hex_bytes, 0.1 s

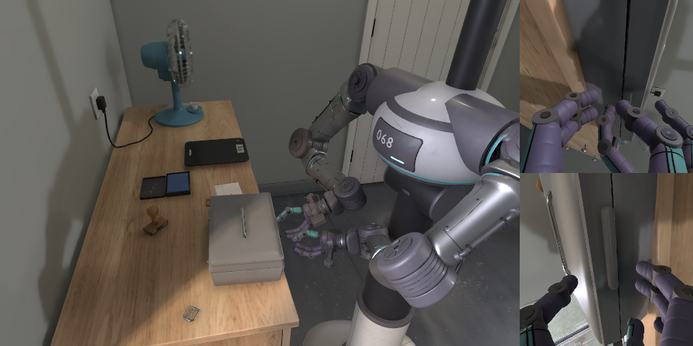R 59 570 628, -86 50 -9, 49 87 5, 43, tips 0 -28 96, 8 27 97, -8 27 96. L 90 591 595, -89 34 29, -32 -94 10, 13, tips 0 13 96, 8 -11 97, -8 -11 97. Camera 642, 0 55 83, 100 0 0

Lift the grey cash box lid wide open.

7F97DB84480080080078E80080080080080080080080080080A80A820800800800D87800800800800800800800800800
